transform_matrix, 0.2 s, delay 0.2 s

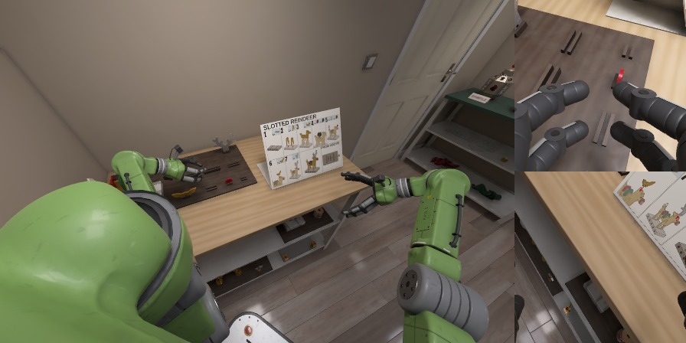R 624 -12 141, -9 78 -62, 89 34 29, 126, tips 18 -74 147, 18 74 147, -18 74 147, -18 -74 147. L 424 533 136, 75 -24 -62, -29 -96 2, 17, tips 19 17 147, 18 -17 147, -18 -17 147, -18 17 147. Base. Head 33 45. Camera 102 45 670, 59 38 -71, 54 -84 0
right matrix: -0.440 0.894 -0.089 0.624 0.530 0.338 0.777 -0.012 0.725 0.295 -0.623 0.141; gripper: 0.126; thumb: 0.018 -0.074 0.147; index: 0.018 0.074 0.147; middle: -0.018 0.074 0.147; ring: -0.018 -0.074 0.147
left matrix: 0.600 -0.289 0.746 0.424 -0.169 -0.957 -0.235 0.533 0.782 0.015 -0.623 0.136; gripper: 0.017; thumb: 0.019 0.017 0.147; index: 0.018 -0.017 0.147; middle: -0.018 -0.017 0.147; ring: -0.018 0.017 0.147
base: 0.000 0.000 0.000
head: 0.567 0.786

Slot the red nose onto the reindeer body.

right matrix: -0.439 0.894 -0.090 0.624 0.530 0.339 0.777 -0.012 0.725 0.293 -0.623 0.141
left matrix: 0.517 -0.523 0.678 0.484 -0.315 -0.853 -0.417 0.489 0.796 0.002 -0.605 0.086; gripper: 0.018; index: 0.018 -0.016 0.147
